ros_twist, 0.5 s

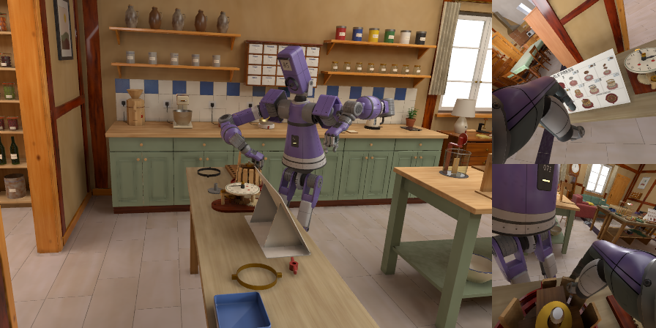R 243 -108 146, -36 -3 -93, -30 95 9, 0, tips 15 36 124, 16 55 126, 7 45 63, -11 43 55. L 374 400 373, 0 0 -100, -96 26 0, 21, tips 15 -22 124, 15 -72 125, 6 -43 74, -10 -40 66. Base. Camera 1976 1173 779, -75 -60 -27, -63 77 5

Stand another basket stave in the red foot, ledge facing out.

right_twist: {linear: {x: 0.000, y: 0.000, z: -0.008}, angular: {x: 0.00, y: 0.00, z: 0.00}}
right_gripper: {position: 0.000}
right_thumb: {thumb_x: -0.002, thumb_y: -0.026, thumb_z: 0.008}
right_index: {index_x: -0.004, index_y: 0.025, index_z: 0.010}
right_middle: {middle_x: 0.000, middle_y: 0.000, middle_z: 0.000}
right_ring: {ring_x: 0.000, ring_y: 0.000, ring_z: 0.000}
left_twist: {linear: {x: 0.000, y: 0.000, z: 0.000}, angular: {x: 0.00, y: 0.00, z: 0.00}}
left_gripper: {position: 0.021}
left_thumb: {thumb_x: 0.000, thumb_y: 0.000, thumb_z: 0.000}
left_index: {index_x: 0.000, index_y: 0.000, index_z: 0.000}
left_middle: {middle_x: 0.000, middle_y: 0.000, middle_z: 0.000}
left_ring: {ring_x: 0.000, ring_y: 0.000, ring_z: 0.000}
cmd_vel: {linear: {x: 0.000, y: 0.000}, angular: {z: 0.000}}
